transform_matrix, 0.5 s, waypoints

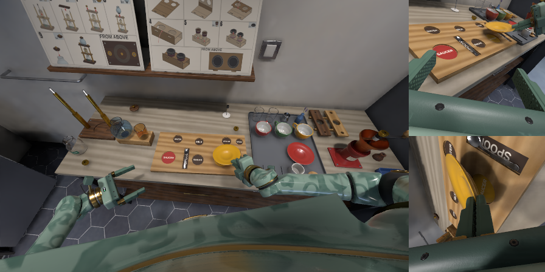R 354 -194 90, 70 21 -69, -66 -20 -73, 2. L 344 216 119, 41 -89 -19, -89 -43 12, 110. Base. Camera 89 -13 723, 56 -10 -82, -17 -98 0
right matrix: 0.293 -0.656 0.695 0.354 -0.956 -0.201 0.213 -0.194 -0.001 -0.727 -0.686 0.090; gripper: 0.002
left matrix: 0.187 -0.894 0.406 0.344 -0.124 -0.432 -0.893 0.216 0.974 0.116 -0.192 0.119; gripper: 0.110
base: 0.000 0.000 0.000

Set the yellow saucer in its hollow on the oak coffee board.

right matrix: 0.292 -0.654 0.698 0.356 -0.956 -0.199 0.213 -0.175 0.000 -0.730 -0.684 0.069; gripper: 0.000
